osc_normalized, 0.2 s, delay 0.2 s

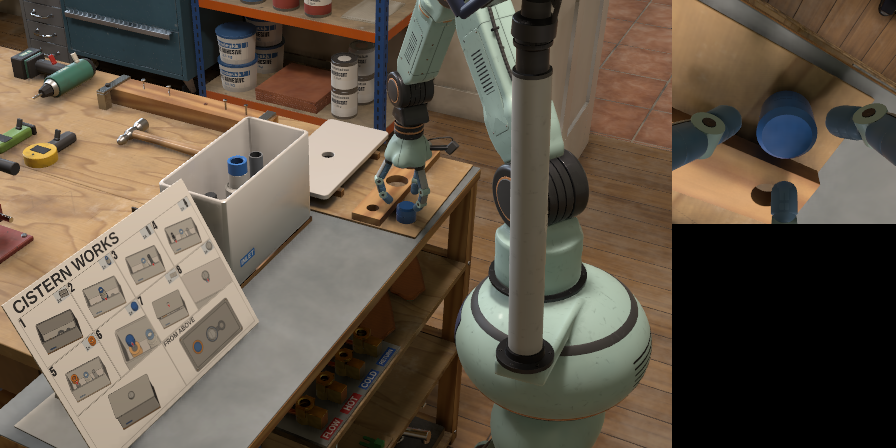R 333 -245 60, -1 0 -100, 2 100 0, 58, tips 0 -37 147, 32 18 147, -32 18 147. Base. Camera -378 1398 1162, 39 -74 -55, -88 -47 -1

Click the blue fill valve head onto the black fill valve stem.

[-0.007, 0.001, -0.009, 0.000, 0.000, 0.000, 0.19, 0.000, 0.000, 0.000, 0.000, 0.000, 0.000, 0.000, 0.000, 0.000, 0.000, 0.000, 0.000]
